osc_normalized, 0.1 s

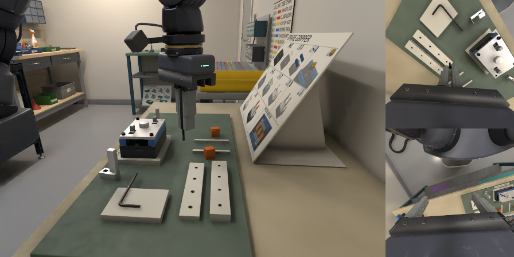R 273 -121 320, 0 0 -100, 0 100 0, 110. L 547 198 114, 1 0 -100, -80 60 0, 7. Base. Camera 693 -208 266, -29 89 -36, 95 31 -1

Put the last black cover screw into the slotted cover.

[0.000, 0.000, 0.000, 0.000, 0.000, 0.000, -1.00, -0.088, 0.096, 0.001, 0.000, -0.002, 0.286, 0.99, 0.000, 0.000, 0.000]
